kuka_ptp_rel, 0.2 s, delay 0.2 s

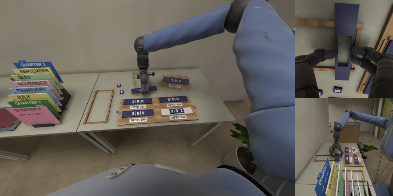R joints 106 15 -114 102 -68 11 -15, 723 33 20, 0 0 -100, -98 -19 0, 40, tips 0 -33 159, 15 30 161, -15 30 161. Torso joints 574. Base. Head 1 50. Camera 134 -2 606, 64 1 -77, 1 -100 0

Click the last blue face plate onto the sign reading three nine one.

PTP_REL {A1 0.46, A2 0.33, A3 0.43, A4 0.31, A5 -0.42, A6 0.45, A7 0.50}
GRIP(25.5)
SET_thumb({thumb_x 0.0, thumb_y 2.1, thumb_z -0.2})
SET_index({index_x 0.0, index_y -1.9, index_z 0.0})
SET_middle({middle_x 0.0, middle_y -1.3, middle_z 0.3})
